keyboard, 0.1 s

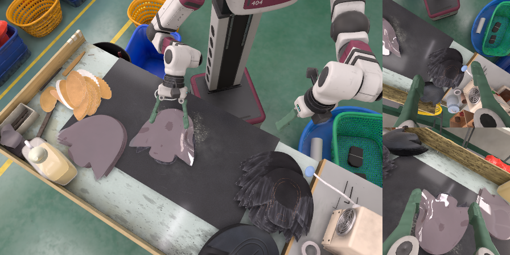R -69 824 355, -13 64 -76, -98 1 17, 100. L 301 687 299, 0 100 0, 97 0 25, 100. Camera 993, 0 93 38, 100 0 0

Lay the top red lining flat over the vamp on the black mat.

esc
